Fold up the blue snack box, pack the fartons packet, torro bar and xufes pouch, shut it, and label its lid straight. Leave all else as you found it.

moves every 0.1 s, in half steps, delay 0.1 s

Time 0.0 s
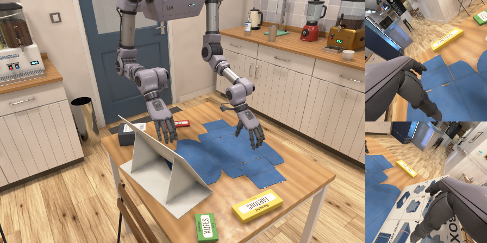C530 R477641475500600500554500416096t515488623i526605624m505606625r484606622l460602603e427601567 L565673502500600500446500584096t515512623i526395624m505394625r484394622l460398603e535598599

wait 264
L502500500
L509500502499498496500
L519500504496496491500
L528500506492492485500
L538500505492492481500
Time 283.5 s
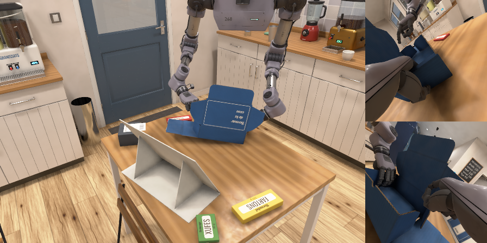C530 R512668555525590464544456422000t533578594i526610621m505540564r489537558l473536555e506604662 L573695550472596500596528497003t515457620i522439624m505438624r488436621l468435610e622614613

R497496478484480512500
R498496466
R498496457499498502500
R499496453
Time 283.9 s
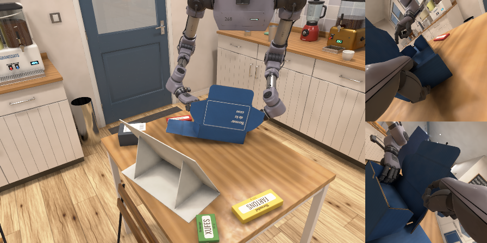C530 R512667550523588458558453433000t533578594i526610621m505540564r489537558l473536555e503607658 L573695550472596500596528497003t515457620i522439624m505438624r488436621l468435610e622614613

R499496453
R499494453
R498494464
R500498482i500502499 Li499516494m500508497l500503499
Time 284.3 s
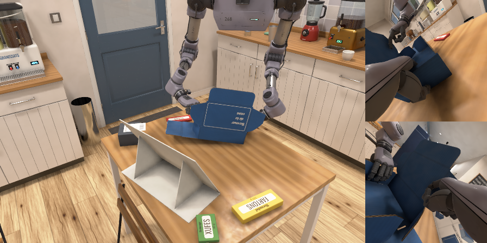C530 R511666540523588458558453433000t533578594i526609622m505540564r489537558l473536555e507612649 L572695550472596500596528497003t515456620i522438624m505438624r488437621l468435610e622614613

hold
Ri500503499
Lt503481491i499517494r500502500l499500500
hold
R500500500i500503499
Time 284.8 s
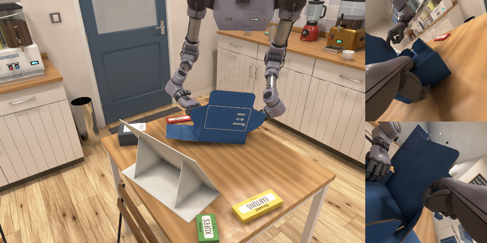C530 R511666538523588458558453433000t533578594i526609622m505540564r489537558l473536555e507613647 L572695550472596500596528498003t515456620i522438624m505438624r488437621l469437609e622614613

hold
Lr500503499
Ri500503499
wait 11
Lt502482491i499518493l499500500
hold
hold
hold
hold
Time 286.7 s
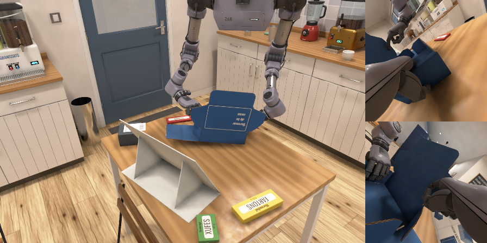C530 R511666538523588458558453433000t533578594i526610621m505540564r489537558l473536555e507613647 L572695550472596500596528498003t515456620i522438624m505438624r488438621l468436609e623614613

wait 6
R502500501
hold
hold
Ri500501500
hold
R502500500
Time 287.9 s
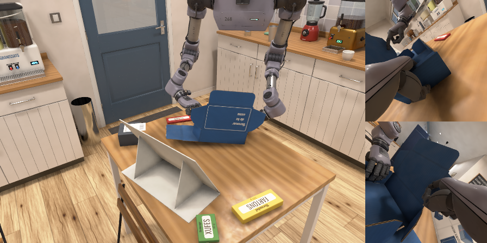C530 R511665538523588458558453433000t533578594i527611621m505540564r489537558l473536555e508613647 L572695550472596500596528498003t515456620i522438624m505438624r488438621l468436609e623614613

R502502489
R503504477i500502499
R501506469
R502504473
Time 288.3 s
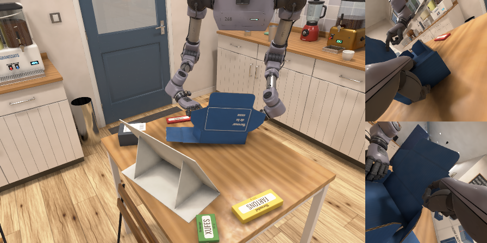C530 R512666535523588458558453433000t533578594i526610622m505540564r489537558l473536555e509614644 L572695550472596500596528498003t515455620i522437624m505438624r488438621l468436609e622614613

R500502484 Lt501482492i498519493l499500500
hold
hold
Ri500502499
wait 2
Ri500501499
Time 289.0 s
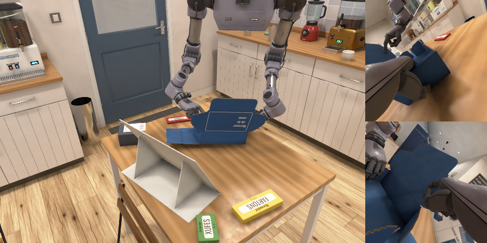C530 R512666532523588458558453433000t533578594i526610621m505540564r489537558l473536555e510616640 L572695550472596500596528498003t515455620i522437625m505438624r488438621l468436609e622614613

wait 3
Ri500501500
Ri501500500
Lt500482491i498520492l499500500
Ri500501500
Ri500501500
hold
hold
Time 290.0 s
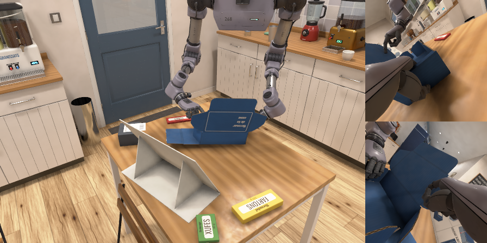C530 R512666532523588458558453433000t533578594i526610621m505540564r489537558l473536555e510615640 L572695550472596500596528498003t515455620i522437625m505438624r488438621l468436609e622614613

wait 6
R487504534501488504500
R472510564504478507500 L505512505
R460528573505472511500 L517512502500506498500
R459546561505470511500 L531510499500510498500
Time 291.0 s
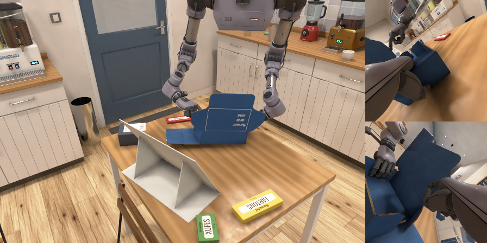C530 R508668540523589461566456439000t533578594i527611621m505540564r489537558l473536555e504613644 L572695550472596500596528498003t515455620i522437625m505438624r488438621l468435609e622614613

R460562547503470512500 L542508496501512496500
R461568542504472509500 L544508494501512494500
R462570540504472509500 L539508493501512494500
R462566538505474511500 L537508493500512492500
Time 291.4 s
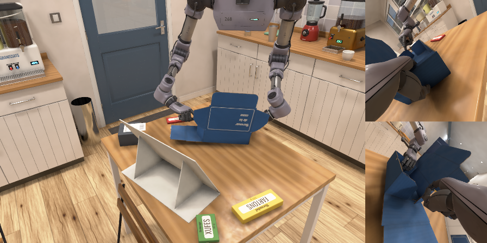C530 R499680550524592468580463453000t533578594i527611621m505540564r489537558l473536555e493611643 L579695549474597503596526491003t515455620i522437625m505438624r488438621l468435609e628615611

R477542524504482507500i500499500 L535508494500512492500
L534508494500510490500
L532508497500510490500
L528508497500508490500
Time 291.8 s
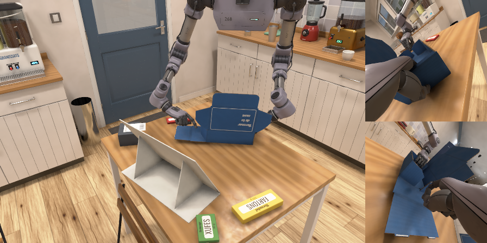C530 R495688554523593472586467462000t533578594i526610621m505540564r489537558l473536555e490612638 L585695548480598504596521484003t515455620i522437625m505438624r488438621l468435609e631615608

L520508497
L512508499501502496500
hold
hold
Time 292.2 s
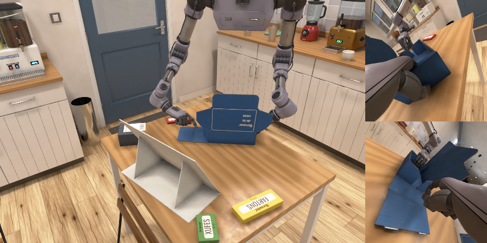C530 R495688554523593472586467461000t533578594i526610621m505540564r489537558l473536555e490612638 L588695547483598505597518481003t515455620i522437625m505437624r488438621l468435609e632616607

hold
hold
R502502500
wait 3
R514524499
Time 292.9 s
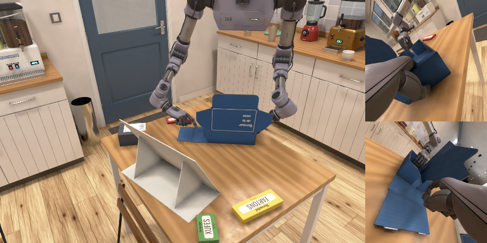C530 R495688554523593472586467461000t533578594i526610621m505540564r489537558l473536555e490612638 L588695547483598505597518481003t515455620i522437625m505438624r488438621l468435609e632616607

R530544495 Lt501483492i498521491m500509497r500502500l500501500
R542548488
R547536481499498502500
R550520492
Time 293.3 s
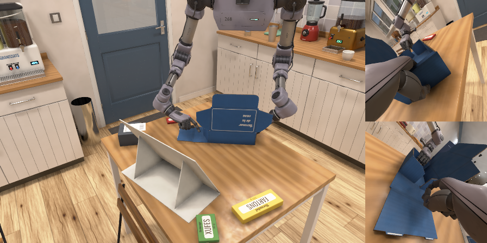C530 R500695553523593472586467461000t533578594i526610621m505540564r489537558l473536555e496615634 L588695547483598505597518481003t515455620i522437625m505438624r488438621l468436609e632616607

R555506506
R554500510
R555500499
R552500484
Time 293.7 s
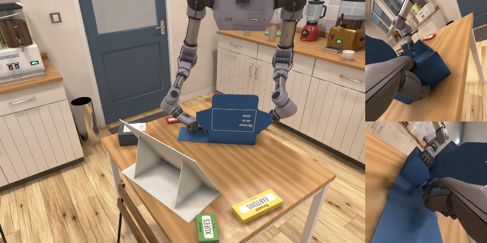C530 R510697553522593472587468462000t533578594i526610621m505540564r489537558l473536555e505617634 L588695547483598505597517481003t515456620i522438624m505438624r488438621l468436609e632616607

R546500479
R529500483i500500501
R513500493
Ri500501500
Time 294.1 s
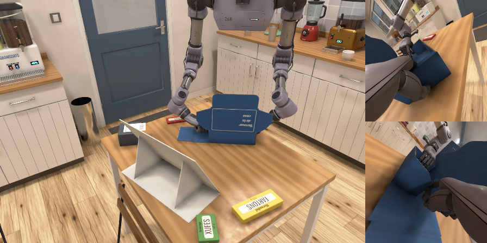C530 R519697549522593472587468462000t533578594i526609621m505540564r489537558l473536555e513618632 L588695547483598505597517481003t515456620i522438624m505438624r488438621l468436609e632616607

hold
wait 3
R497500503i500502499
R478500513
R458500522
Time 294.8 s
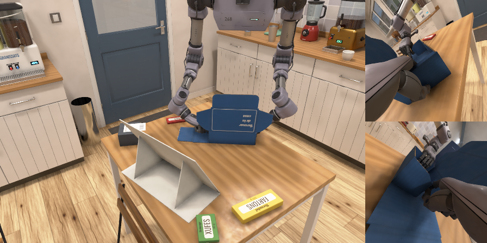C530 R519697549522593472587468462000t533578594i526610621m505540564r489537558l473536555e513618632 L588695547483598505597517481003t515456620i522438624m505438624r488438621l468436609e632616607

R443502520i500499500
R437500513502502500500
R431490520505504497500
R422482535509504494500
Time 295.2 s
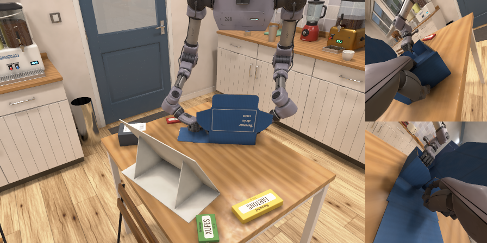C530 R509697553522593472587468462000t533578594i526610621m505540564r489537558l473536555e504616634 L588695547483598505597517481003t515456620i522438624m505438624r488438621l468436609e632616607

R415482543510506491500
R413488541510506491500
R413492539510506491500
R410494536510506491500
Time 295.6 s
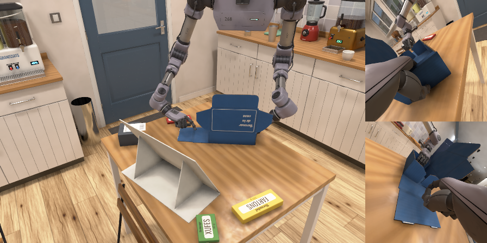C530 R492694560526594478583466456000t533578594i526610621m505540564r489537558l473536555e488611638 L588695547483598505597517481003t515456620i522438624m505438624r488438621l468436609e632616607

R410502529508506492500 L505510503500502502500
R411514525 L505510503501502504500
R434540516 L506510501501500504500
R463560509502500500500 L505510503501500504500
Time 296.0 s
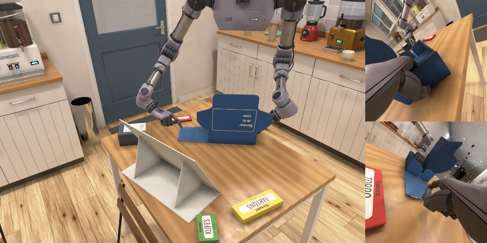C530 R473694567530594482580465451000t533578594i526610621m505540564r489537558l473536555e476606633 L588695547482598505596519480003t515456620i522438624m505438624r488438621l468436609e633616607

R488548503 L505510503501500504500
R498520500
Lr500503499
hold
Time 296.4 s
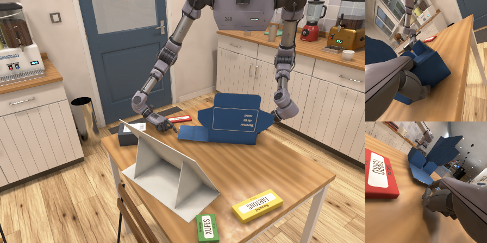C530 R468702568531593482579464451000t533578594i526610621m505540564r489537558l473536555e475608620 L588695547479598505596522480003t515456620i522438624m505438624r488438621l468436609e634616606

R502500501
R515504501500500498500
R527506502497502497500
R531504501
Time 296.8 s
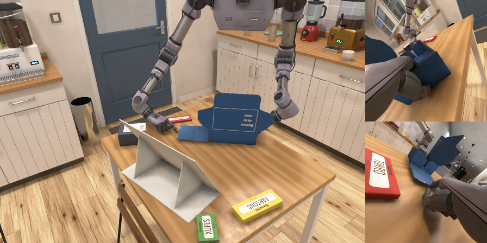C530 R469703568531594482580465451000t533578594i526610621m505540564r489537558l473536555e476608621 L588695547479598505596522480003t515456620i522438624m505438624r488438621l468436609e634616606

R523498501500500500500
R516488496500498500500
R514480497500496500500i500501500
R518472496500494500500
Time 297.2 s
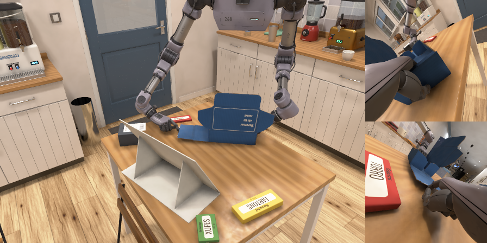C530 R474702568531593481579463451000t533578594i526606622m505540564r489537558l473536555e478609625 L588695547479598505596522480003t515456620i522438624m505438624r488438621l468436609e635616606

R519470493500490500500i501505498
R522468491500488500500i501506498 L502508501501500498500
R526466490500486500500i501507498 L502508501501500496500
R530466489500484500500i501507498 L502508501499500496500
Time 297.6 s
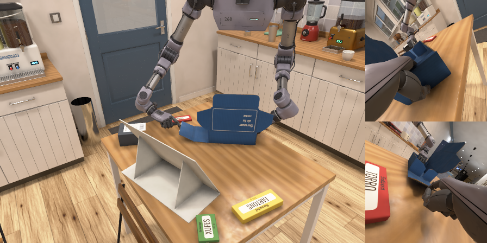C530 R476696566533593483582463456000t533578594i526605623m505540564r489537558l473536555e478608630 L588695547480598505596521480003t515456620i522438624m505439624r488439621l468436609e634616606

R534464486500480500500i501507497 L502508501499500496500
R539460483500478498500i501506498 L501508504501500496500
R543454482499476496500 L500508502501500496500
R549448480500478498500i500502499 L499510502t501481491m500507498r500501500l500501500
